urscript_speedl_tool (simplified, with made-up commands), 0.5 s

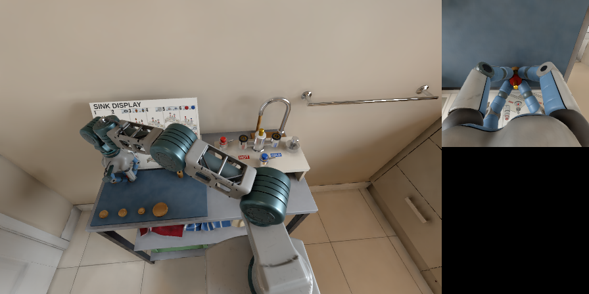R -383 680 415, 0 100 0, -76 0 65, 19, tips 0 -19 157, 19 0 157, 0 19 157, -19 0 157. Base. Head -5 50. Camera 722, 0 77 64, 100 0 0

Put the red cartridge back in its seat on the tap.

speedl(in_tool([-0.016, -0.012, -0.068, 0.00, 0.00, -0.05]), a=5)
rq_move(249)
set_thumb([0.000, 0.000, 0.000])
set_index([0.000, 0.000, 0.000])
set_middle([0.000, 0.000, 0.000])
set_ring([0.000, 0.000, 0.000])
set_base([0.000, 0.000, 0.000])
set_head([0.00, 0.00])
